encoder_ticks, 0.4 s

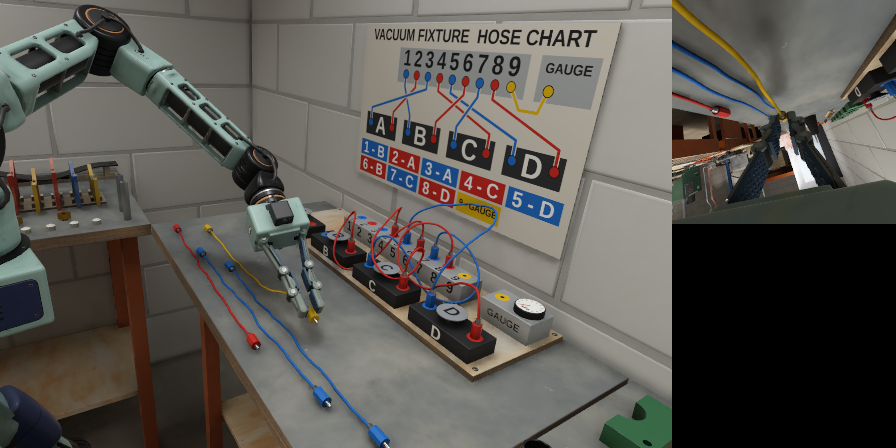R joints -44 69 -57 112 -2 37 -65, 416 -232 911, -20 -81 -55, 95 -30 9, 14. Torso joints 386. Base. Camera -4 -705 1287, 66 66 -36, 72 -69 6
1546,2836,1396,3324,2030,2469,1309,14,386,0,0,2048

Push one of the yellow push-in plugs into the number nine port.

1673,2707,1391,3208,2103,2554,1314,0,386,0,0,2048
